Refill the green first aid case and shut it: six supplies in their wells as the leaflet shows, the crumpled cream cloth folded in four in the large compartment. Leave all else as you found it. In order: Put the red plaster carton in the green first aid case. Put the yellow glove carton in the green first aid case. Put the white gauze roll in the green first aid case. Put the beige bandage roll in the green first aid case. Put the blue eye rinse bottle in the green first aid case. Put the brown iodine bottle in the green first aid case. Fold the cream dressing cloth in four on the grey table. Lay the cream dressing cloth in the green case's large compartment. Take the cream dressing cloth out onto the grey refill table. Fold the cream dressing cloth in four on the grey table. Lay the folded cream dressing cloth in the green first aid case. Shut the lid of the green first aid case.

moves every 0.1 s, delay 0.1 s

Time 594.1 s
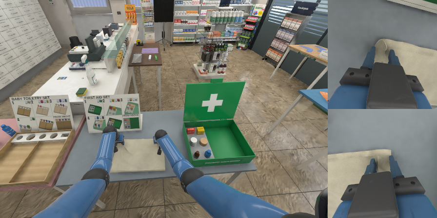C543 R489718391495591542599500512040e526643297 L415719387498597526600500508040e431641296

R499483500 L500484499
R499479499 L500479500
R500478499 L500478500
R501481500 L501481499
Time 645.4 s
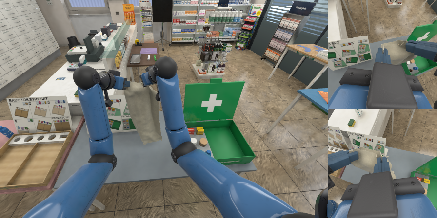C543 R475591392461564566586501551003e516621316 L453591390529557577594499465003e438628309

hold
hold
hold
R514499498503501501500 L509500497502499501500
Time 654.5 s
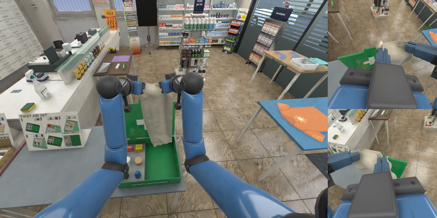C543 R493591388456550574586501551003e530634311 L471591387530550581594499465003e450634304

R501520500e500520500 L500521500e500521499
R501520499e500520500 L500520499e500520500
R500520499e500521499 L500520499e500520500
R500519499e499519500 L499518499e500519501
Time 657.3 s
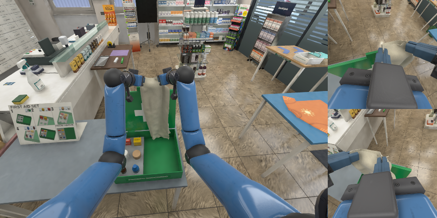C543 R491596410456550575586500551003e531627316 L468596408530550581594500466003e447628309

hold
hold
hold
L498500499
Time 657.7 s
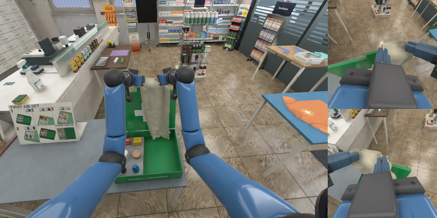C543 R491596410456550575586500551003e531627316 L468596408530550581594500466003e447628309

hold
hold
hold
hold
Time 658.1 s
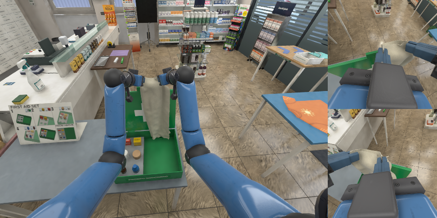C543 R491596410456550575586500551003e531627316 L468596408530550581594500466003e447628309

hold
hold
hold
R503508491 L499509491
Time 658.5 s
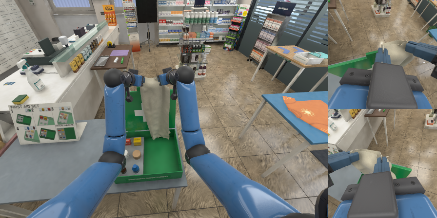C543 R491596410456550575586500551003e531627316 L468596408530550581594500466003e447628309

R504517482 L500517482
R505518474 L502517474
R506514469 L502514468
R506514465499501499500 L502514465499499501500
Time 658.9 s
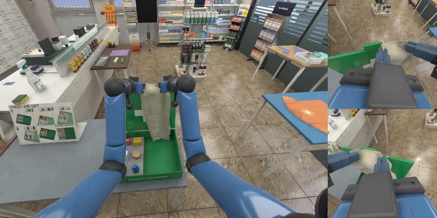C543 R492602402456550575586500550003e532634310 L469602400530550582594500466003e448634303

R506514464498501498500 L502515464
R505516464 L502516463497500502500
R505518463497500498500 L502518463496500502500
R505520463496500497500 L502520463496500502500
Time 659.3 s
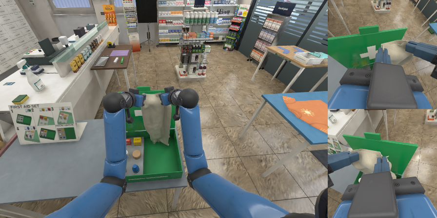C543 R493609386457552574586500550003e533643301 L471609384529552580594500466003e448643293

R505521463495501496500 L502522462495500503500
R505524463495501496500 L502524463495500503500
R505527463494500496500 L501527463494500503500
R505531463493500496500 L501531462493500504500
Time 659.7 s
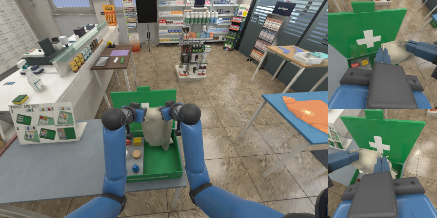C543 R495619371459558570586500550003e534650289 L472619369528558577594499466003e449651282

R505535463493501495500 L502535462492499504500
R506538463492501494500 L501538463491499504500
R506538463492500494500 L501538463490500504500
R505538463491500494500 L501538463490500505500
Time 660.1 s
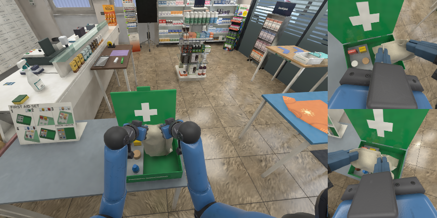C543 R496634355463568563586500550003e538657275 L474634353525568569594499466003e449657267

R506538463491501494500 L501539463491500505500
R506538464492501494500 L501538463491500504500
R506536465492500495500 L500536464491500504500
R506530471493500495500 L499530471493500504500
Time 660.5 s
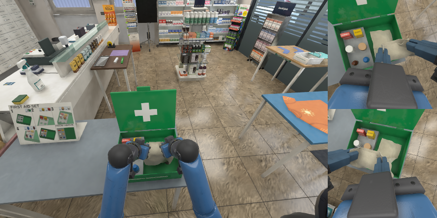C543 R497650339468577555586500550003e543661259 L476650337523577559594499466003e446661250

R505522479495501496500 L499522479495500504500
R504512489497501497500 L498512488497499503500
hold
L497501500499500502500
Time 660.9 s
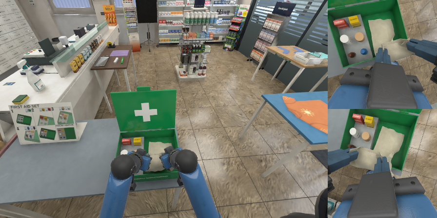C543 R498658332470581550586501550003e548662251 L476658330520581555594499466003e443662240

hold
L497500499
hold
hold
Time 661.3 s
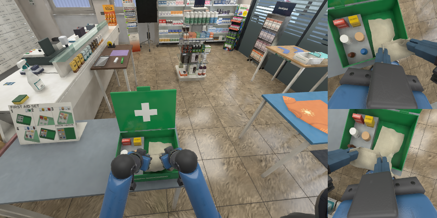C543 R498658332470582550586501550003e548662251 L476658330520582554594499466003e443662240

hold
R504507496498497497500 L498507495498500502500
R505515492496493496500 L499515491495500503500
R506522493495491496500 L499522493494500504500
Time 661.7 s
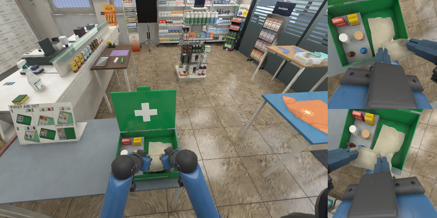C543 R498660331470583547584501554003e548662250 L477660329520583552594499466003e443662240

R505526499496491495500 L498526499493500505500
R504527511497493496500 L497527510493499504500
R503527522499495497500 L495526522494499504500
R503526528500497498500 L494526528496500504500
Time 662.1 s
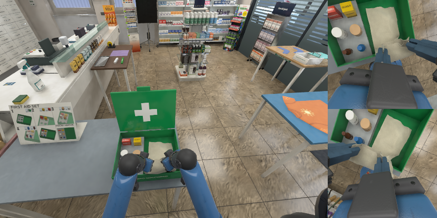C543 R498671333467586539577501563003e549662249 L477671331517588544594498466003e443662241

R503524530 L495525529497499503500
R503523530500499498500 L494523529498498503500
R503521530 L494522529498498503500
R503521530 L494521529499498503500
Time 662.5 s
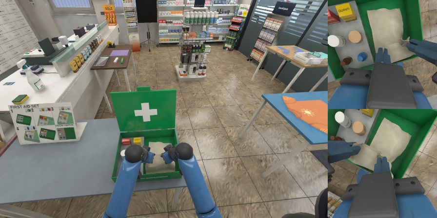C543 R497682346466586537575501566003e547661254 L476682344516590541595498467003e446661249

R503520530 L494520529500498502500
R503517526 L494517525500498502500
R503512520 L495513519500498502500
R504506511 L495507510
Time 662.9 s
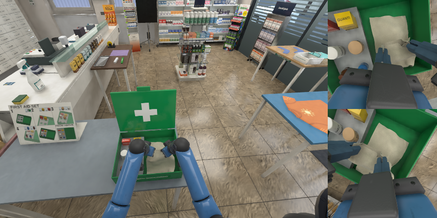C543 R497690357466586537575501566003e544660262 L476690355514590540595498470003e447660257

hold
hold
hold
R504502501 L496501501
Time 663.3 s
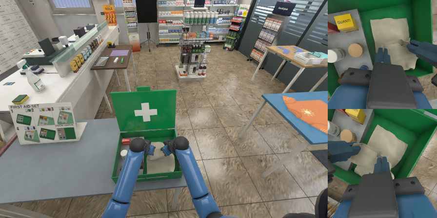C543 R497690359466586538575501566003e544660265 L475691357514590541596498471003e448659259

R504508508498502497500 L496508508501501502500
R504514515496505495500 L495514515503502501500
R504519521494507494500 L495519521504502501500
R503521524493508494500 L495521525505502501500
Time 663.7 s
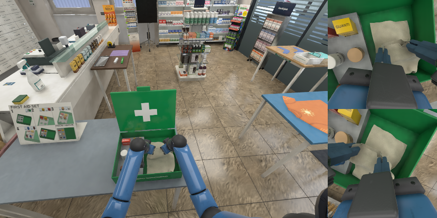C543 R496695364470589536578501562003e542659268 L475695362516589543595498469003e448659260

R503522524493508493500 L495522526506503500500
R503521524494508493500 L495522525506503500500
R503521524494508494500 L495521524505503500500
R504520522493508494500 L495521523505503500500
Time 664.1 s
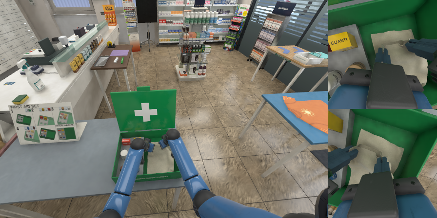C543 R496704374480594529585501552003e537655281 L475704373520585549594499465003e448658265

R504516519494507495500 L495517520505503500500
R504512514496505496500 L496513515
R504506507 L496507508502501501500
R504502501500501497500
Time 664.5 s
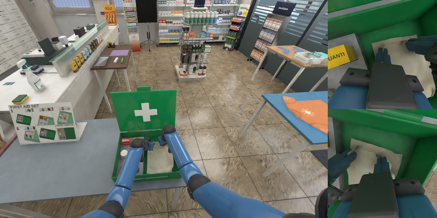C543 R496711381487596523589501545003e533648293 L475711381523582552592499461003e448656271

hold
hold
hold
R504505504 L497505504497500503500
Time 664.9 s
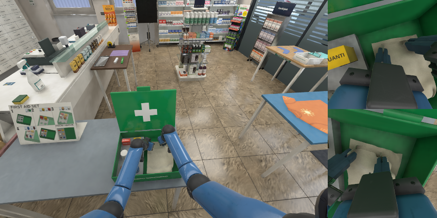C543 R496711382488596524590500544003e532647294 L474711381524581553592499461003e448656272

R504510508 L498509509495500504500
R504511508 L498509510494499504500
R504509507500500499515 L498508508495499504515
R507506504 L497504504497500503512
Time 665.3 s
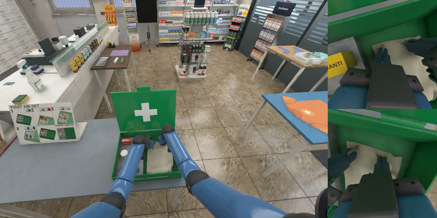C543 R496715384488596524590500544003e531645296 L475714384521585548592499462003e449653277

R509502501500500499533 L496501501499500502527
R511501500 L495501499500500502500
R509500500
R505499500 L500500500
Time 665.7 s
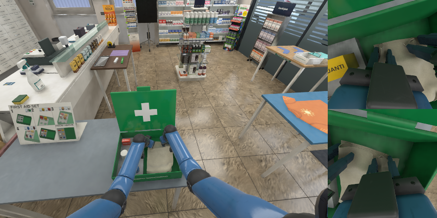C543 R499716386488596524590500544036e532645298 L474715385519587546592500461030e449651280

R501498500 L500498500
R500488500 L500488500
R500477500 L500478499
R500471499 L500471499
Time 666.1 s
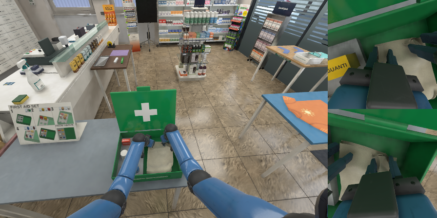C543 R500712386489596524590500544036e533645297 L473712385519587546592500461030e449652280

R501469498 L499468498
R504467497 L496466496
R508466495 L494466494
R510465493 L492466492
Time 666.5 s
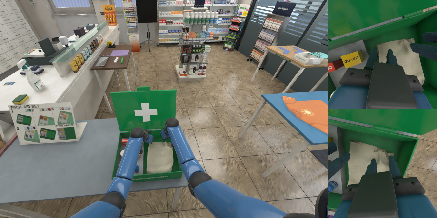C543 R502698385489596524590499544036e534647295 L472698384519587546592500461030e449653278

R512466492 L490466490
R511472493 L490472491
R508480495 L493480494
R504490497 L497490497
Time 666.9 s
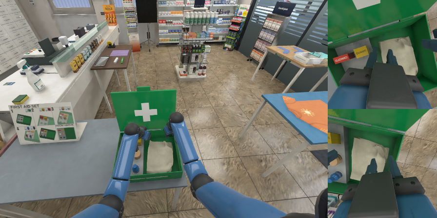C543 R506685382489596524590500544036e536648294 L468684380519586546592500461030e447654276

L499497500
hold
hold
R512497493501503500540 L500485505504497499540
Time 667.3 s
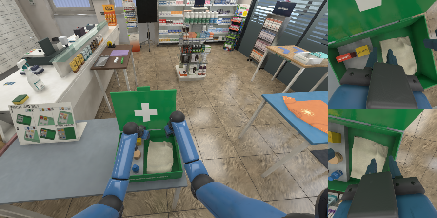C543 R507684381489596524590500544036e536648293 L468683380519587546592500461030e447654276

R526494485502505500540 L500469511509495499540
R537492479503507501540 L501457516512493499540
R544491476504508501540 L501450519514490498540
R547491474504509500540 L500446520515490497540
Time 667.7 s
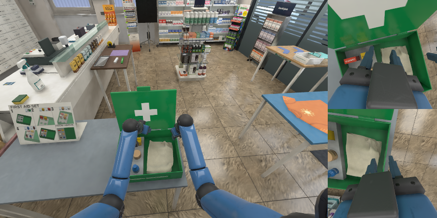C543 R519681375490595528593499537042e541652287 L468669385516579559595503470055e448653277

R547491474504509500540 L499446520515490497531
R546491474504509501531 L499446521515490498500
R546492474504509501500 L499445521515490498500
R547492474504509500500 L499445519516490498500
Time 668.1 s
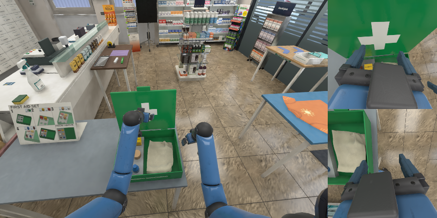C543 R540677363493593536597498524094e548658273 L467645394508563577599505486094e450651281

R547491474504509500500 L499446519516490498500
R547491474504509500500 L499447518515490497500
R547491474504509500500 L499450517514490497500
R547491474504509500500 L499460514511492498500
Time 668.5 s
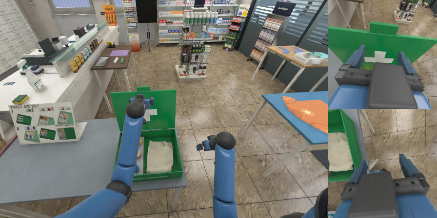C543 R560673352497591542599498510094e551661261 L467621403497543590600502502094e454646288

R547491474504509501500 L499471510508495499500
R546492474503509501500 L499485505505497500500
R544492475503509500500
R535494480503507500500 L500500499500500500500
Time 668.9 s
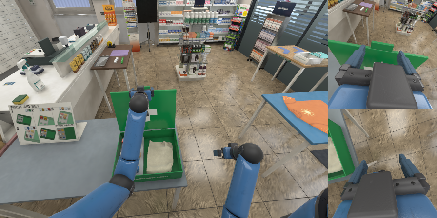C543 R580669340502588547600500497094e552662252 L466611406491534594600500510094e456643293

R525496486502505500500 L500500499
R513498493
hold
hold
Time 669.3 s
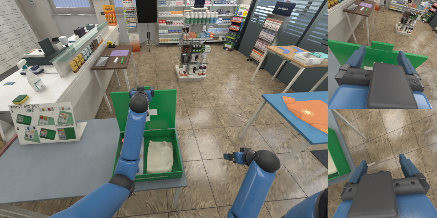C543 R589667335504587550600500491094e551662250 L466611406491534594600500509094e456643293

hold
L499503509
L498506519
L498508524
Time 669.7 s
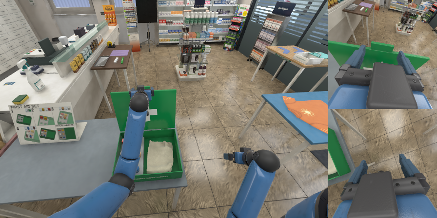C543 R589667335505587550600500491094e551662251 L466612409491534594600500509094e456642293

L498510524
L498508521
L498505516
L499502508
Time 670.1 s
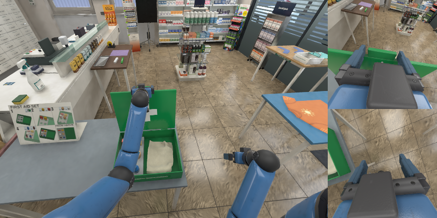C543 R589667335505587549600500491094e552662250 L465615419491534594600500509094e456639298

hold
hold
L500500499500500500497
L500500500
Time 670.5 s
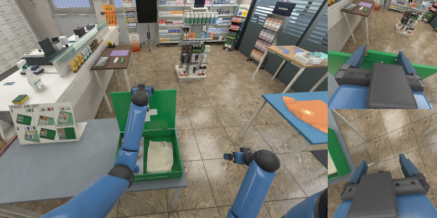C543 R589667335505587550600500491094e552662251 L465616420491534594600500509094e456638299

hold
L500499500500500500497
hold
L500500500500500500497
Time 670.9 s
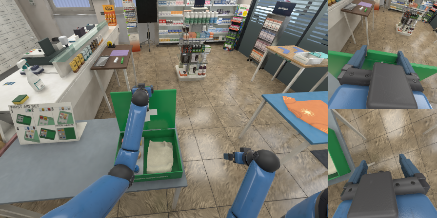C543 R589667335505587549600500491094e552662250 L465616420491534594600500509087e456638299

L500500500
L500500500500500500497
hold
L500499499500500500497
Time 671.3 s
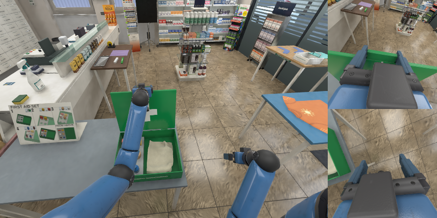C543 R589667335505587549600500491094e552662250 L465616420491534594600500509081e456638299

hold
L500499499500500500497
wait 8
L501497485498500500500
L503495470496500500500
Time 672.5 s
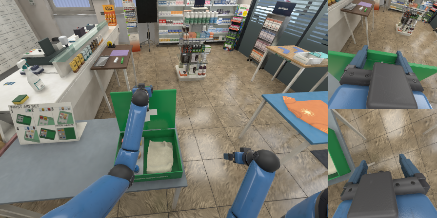C543 R589667335505587549600500491094e552662250 L465616420491534594600500509080e456638299

L504495458494500500500
L504497452492500500500
L504500449491500500500
L504503450492501500500
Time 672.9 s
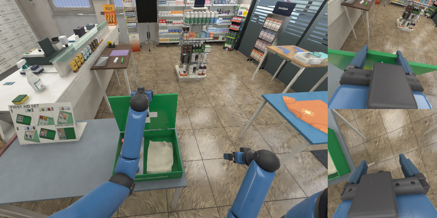C543 R590667335505587549600500491094e552662250 L467615404491542591600500510080e457643292

L504506450492500500500
L504509449491500499500
R500499499 L504513449489499499500
L503517450488499499500
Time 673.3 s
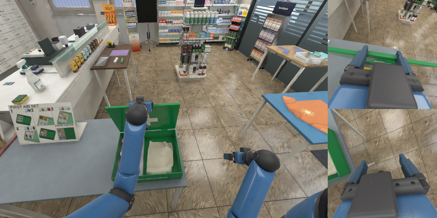C543 R589667335505587549600500491094e551662250 L469617383493549587600500508080e457649282

L503521453489499500500
L504524455490499499500
L504529455488500499500
L504533457487500499500
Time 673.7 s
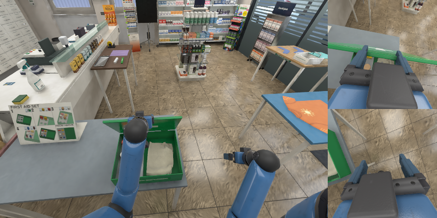C543 R590667335505587549600500491094e552662251 L470625362493559581600500509080e456655271

L503533462490499500500
L503536464490500500500
L503539466490500500500
L503541468490499500500
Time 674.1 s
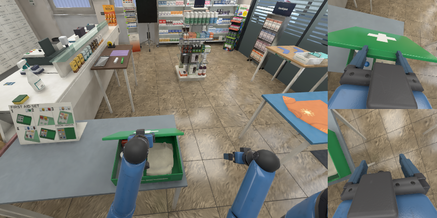C543 R590667335505587550600500491094e552662251 L472638344494570571600500508080e452659258

L503543471491500499500
L503545474491500499500
L502547477491500500500
L502549479490500500500
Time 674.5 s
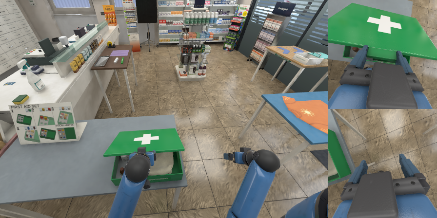C543 R590667335505587550600500491094e552662251 L473656331495578563600500509080e445662243

L502550483490500499500
L501550486490500499500
L500543490492500500500
L500536492492500500500
